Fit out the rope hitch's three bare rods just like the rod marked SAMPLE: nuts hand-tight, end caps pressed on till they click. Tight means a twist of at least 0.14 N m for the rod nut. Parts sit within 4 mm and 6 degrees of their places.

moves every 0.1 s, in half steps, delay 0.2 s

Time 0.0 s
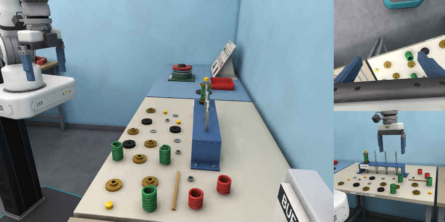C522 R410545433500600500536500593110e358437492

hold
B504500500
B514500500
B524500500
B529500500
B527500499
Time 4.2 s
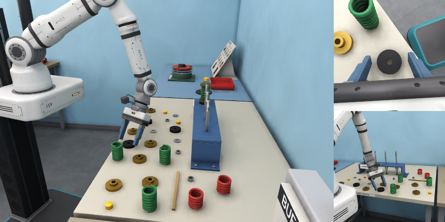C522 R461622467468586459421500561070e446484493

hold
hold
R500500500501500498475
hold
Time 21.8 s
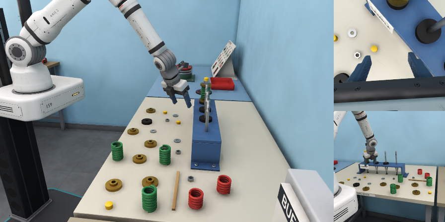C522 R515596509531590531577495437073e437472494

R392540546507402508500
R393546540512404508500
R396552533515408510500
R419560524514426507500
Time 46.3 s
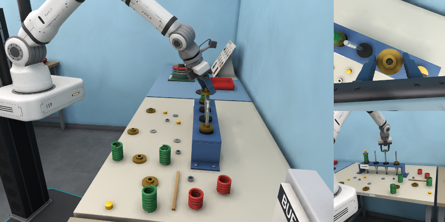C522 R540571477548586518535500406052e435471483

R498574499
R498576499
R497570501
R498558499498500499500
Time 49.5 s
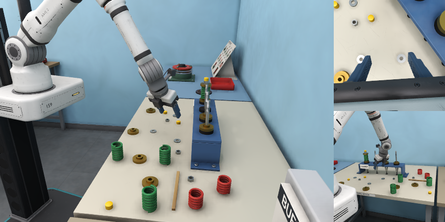C522 R501598484528586543584499446073e433472476

R390532541501430503500
R392532542499430502500
R398536538499432502500
R421548528499446502500
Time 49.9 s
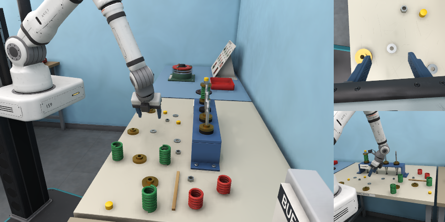C522 R480604492505586551600499492073e434472476

R447556516501466503500
R473550509502482501500
R489534504
R497516501
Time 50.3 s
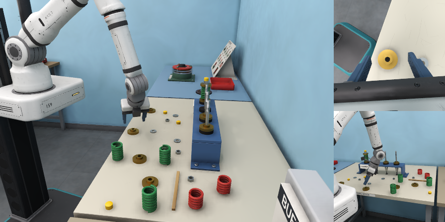C522 R463613498485586549596500529073e438477478

hold
hold
hold
R502512501
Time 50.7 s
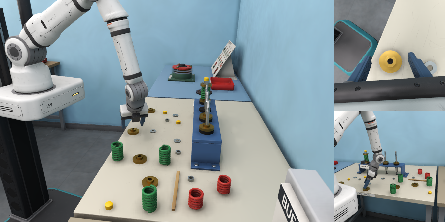C522 R462618498484586549595500532073e441480478

R502524501500500500489
R502532501
R500528500
R497518501
R500506500
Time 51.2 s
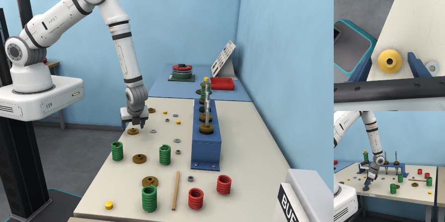C522 R462622499483586549595500532067e443484478

hold
R500498500500500500475
hold
hold
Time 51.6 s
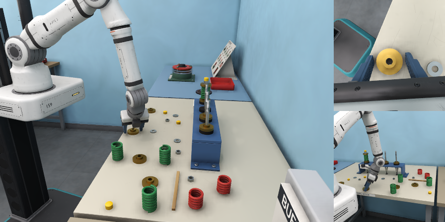C522 R462624499484586549595500532062e444486477

hold
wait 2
R500486500
R503472499497502501500
R517448497493512501500
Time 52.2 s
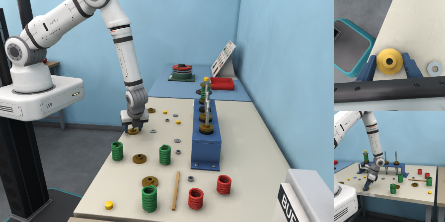C522 R462624499484586549595500532051e444486477

R537430494488522501500
R565422490484538501500
R587424488479554501500
R599424489480562499500
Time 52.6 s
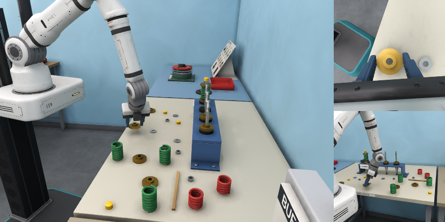C522 R466615498487588546597502524051e439477480

R598422491482564496500
R597422495487564494500
R597422497493566492500
R599422498497566492500
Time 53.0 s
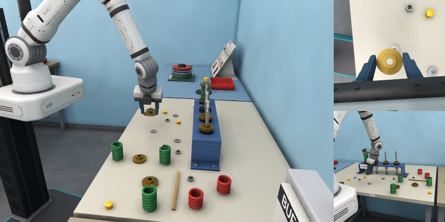C522 R484599496504593536599502484051e432467485

R600422501501566489500
R600424505504566487500
R601426508509564487500
R600424510513562487500
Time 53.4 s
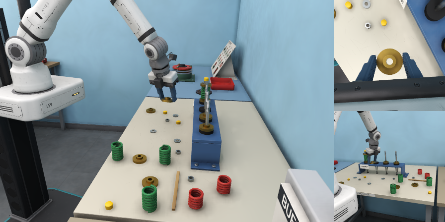C522 R504584496524593527581496442051e427462490

R600424514516558486500
R603436518515546487500
R602456520512530490500
R588490517507516495500
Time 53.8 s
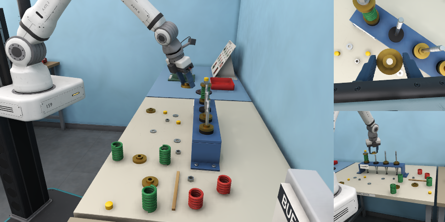C522 R525568498542589520548497412051e426461493

R561516513
R530528506
R510526503
R500520500
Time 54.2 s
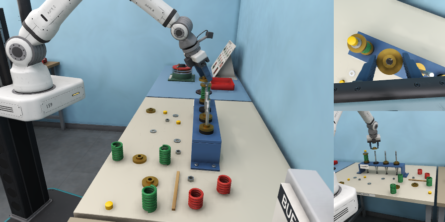C522 R542565501548586518535500406051e434468495

R497512501
R497506501
hold
R498500499
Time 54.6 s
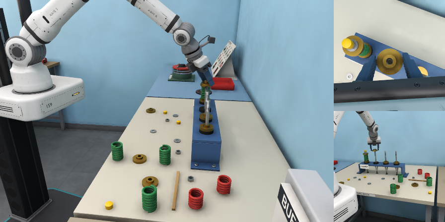C522 R544569502549586518535500406051e436471495

hold
R498500499
R500508500
R500522500
R500542500
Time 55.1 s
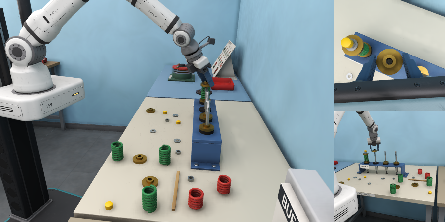C522 R544570502548586518535500406051e436471495

R498560499
R498574499
R498578499
R498572499
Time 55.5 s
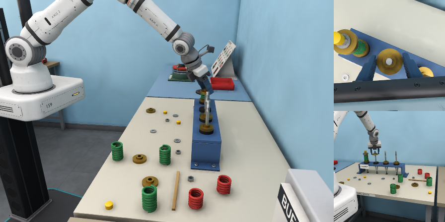C522 R544580502548586518535500406051e439474495

R498558499
R500538500
R500522500
hold
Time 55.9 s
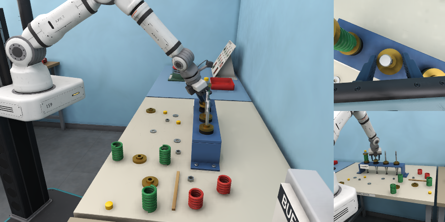C522 R544594501548586518535500406051e445482495

hold
hold
R499500502500500500514
R499500502500500500513
hold
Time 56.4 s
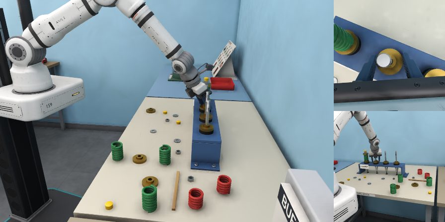C522 R544596501548586518535500406051e446484495

hold
hold
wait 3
R491494496
R478488491
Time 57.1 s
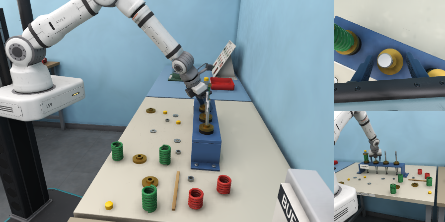C522 R544596502548586518535500406064e446484495

R457480483
R439476474500496500500
R421480461499488502500
R411488451499480502500
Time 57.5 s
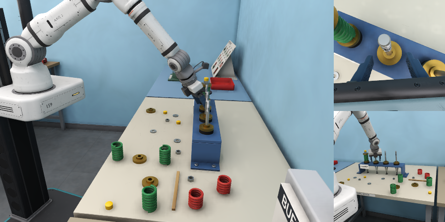C522 R538593499549585518535500406064e443480494

R405498444500472500500
R406504442500466500500
R408508438500464500500
R408508438501464503500
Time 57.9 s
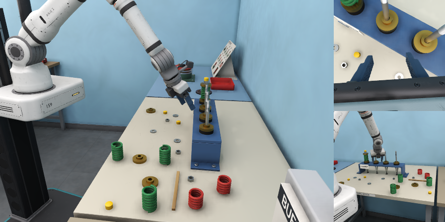C522 R520591489545585525549499413064e435471487

R408508438501464503500
R407508440499464502500
R408508438500464500500
R408508438500464500500
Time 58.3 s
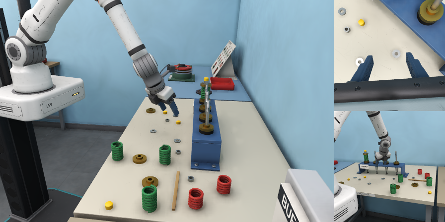C522 R502593476538586536569500428064e429467476

R408508438501464503500
R406510437501464503500
R406510437499464502500
R407510436499464502500
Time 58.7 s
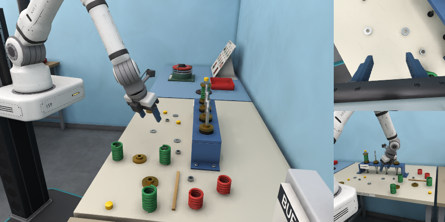C522 R483594464528586544585499447064e423466465

R409508436499464502500
R410514439499466502500
R428532451499472502500
R450548466499480502500
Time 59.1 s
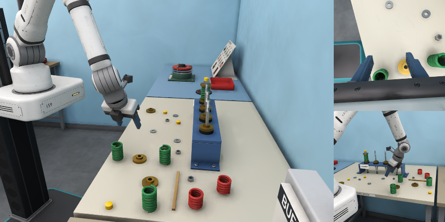C522 R464596451516586549595499470064e417467455

R476548481499488502500
R490534493
R496516498
R500506500
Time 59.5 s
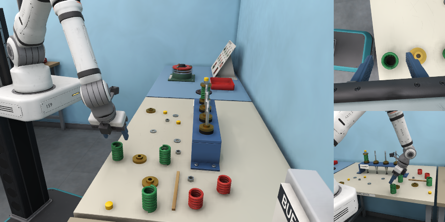C522 R455604445510586551598500482064e416472447

hold
R500500500
R500500500
R500508500
R500520500
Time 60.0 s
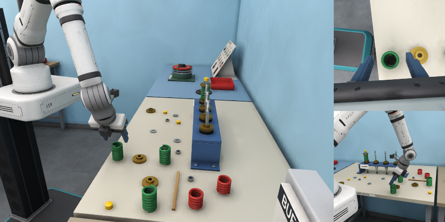C522 R455606445509586550598500482064e417474446

R500536500
R500544500500500500487
R500542500
R500528500
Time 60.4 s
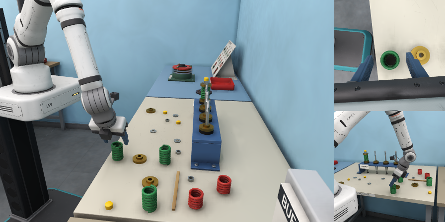C522 R455609445509586550598500482064e419476444

R500514500
R500504500
hold
R500498500500500500475
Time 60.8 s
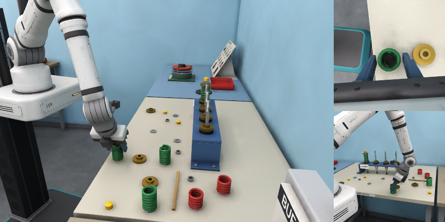C522 R455616445509586550598500482051e421481442

hold
R500500500
hold
hold
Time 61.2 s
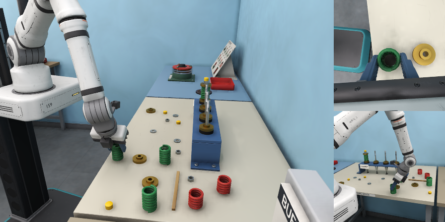C522 R455616445509586550598500482042e421481442

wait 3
R500502500
hold
hold
R501490498
R504474500500502500500
R515448505500506500500
R530428513500512500500
R556422521500524500500
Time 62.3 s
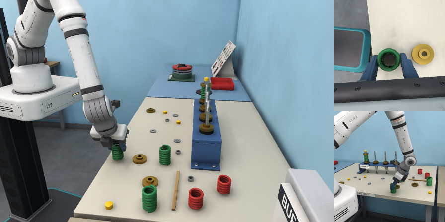C522 R456614444509586550598500482041e421480443

R579428530500532500500
R592432535501538498500
R595432534501538498500
R591430532501538498500
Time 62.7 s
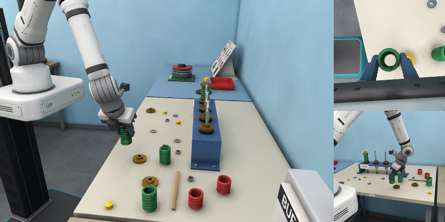C522 R466600449516586548594500467041e419470452

R591430532500538500500
R592430535500538500500
R592430535500538500500
R591432532501538498500
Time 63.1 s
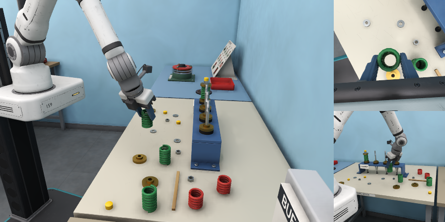C522 R485586456529586542582500443041e419463462

R591432532501538498500
R591432532501538498500
R590432534498538499500
R590432534498538499500
